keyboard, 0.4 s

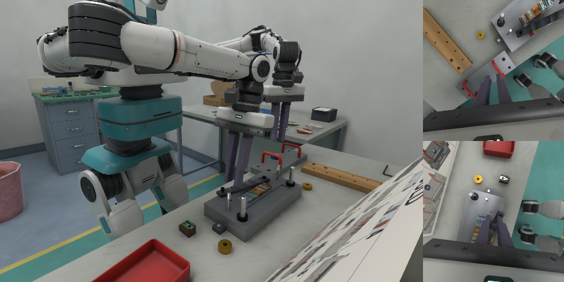R 56 263 491, -14 98 -13, -77 -2 64, 18. L 220 225 709, 0 100 0, -96 0 -27, 18. Base. Camera 344, 0 32 95, 100 -1 0

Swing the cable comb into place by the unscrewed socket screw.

R> a10 r1 w1 i7 q40 j2
